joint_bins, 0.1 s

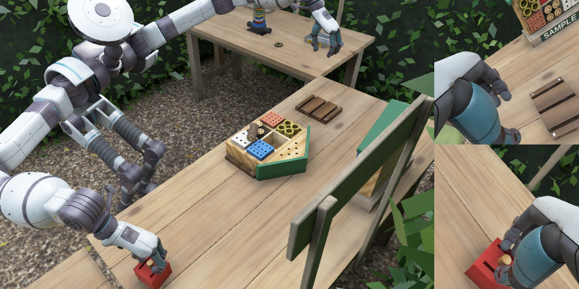R joints 128 78 -81 86 91 -62 -2, 785 -606 87, 0 0 -100, 99 17 0, 29, tips 22 33 153, 30 82 155, 5 83 155. L joints 154 51 -107 62 108 -64 -9, 941 471 244, 0 0 -100, -95 30 0, 51, tips 21 -23 153, 30 -94 155, 6 -94 154. Torso joints 250. Camera 1230 -882 940, -40 62 -68, 87 49 -7

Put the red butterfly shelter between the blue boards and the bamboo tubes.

128 128 128 128 128 128 128 38 128 128 128 128 128 128 128 128 128 128 128 128 128 128 128 128 108 128 128 128 128 128 128 128 128 128 128
